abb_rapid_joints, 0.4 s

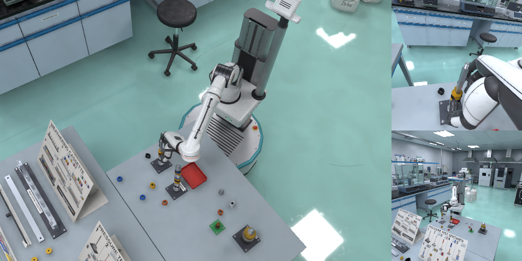R joints -16 39 68 -76 120 122, 688 -2 135, 29 -29 -91, -71 -71 0, 26, tips 24 33 155, 24 99 157, 9 61 101, -14 57 87, -31 57 78. Torso joints 374. Base. Camera 1403 615 1805, -47 -28 -84, -61 79 8
MoveAbsJ [-15.8,39.2,68.5,-76.5,119.8,122.0], vmax, fine, tool0;
g_MoveTo 25.5;
Set_thumb [23.7,33.2,154.6];
Set_index [23.8,98.8,156.6];
Set_middle [9.3,61.3,101.3];
Set_ring [-13.8,57.4,87.3];
Set_little [-30.9,57.0,78.1];
Set_torso [373.8];
Set_base [0.0,0.0,0.0];

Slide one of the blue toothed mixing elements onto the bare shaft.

MoveAbsJ [-18.6,33.7,71.0,-79.0,123.9,118.2], vmax, fine, tool0;
g_MoveTo 25.8;
Set_thumb [23.7,33.8,154.6];
Set_index [23.8,98.9,156.5];
Set_middle [8.3,61.8,105.1];
Set_ring [-13.8,57.2,92.3];
Set_little [-30.1,55.8,84.0];
